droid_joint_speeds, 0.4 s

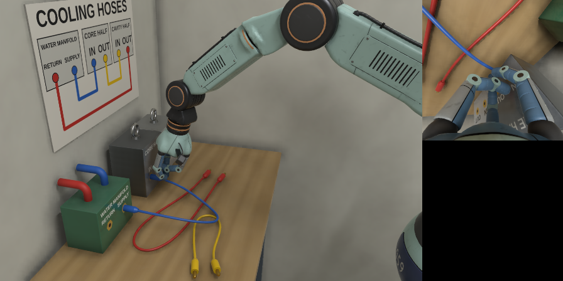R joints 22 51 72 10 37 -21, 617 -250 58, 24 -4 -97, 96 -14 25, 12, tips 0 24 114, 3 5 143, -11 6 146. Torso joints 280. Base. Camera 401 604 565, 10 -90 -41, -99 -11 0

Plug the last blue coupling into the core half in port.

[0.00, 0.00, 0.00, 0.00, 0.00, 0.00, 0.78, 0.000, -0.002, -0.002, 0.018, 0.010, 0.002, -0.009, 0.005, 0.000, 0.000, 0.000, 0.000, 0.000]
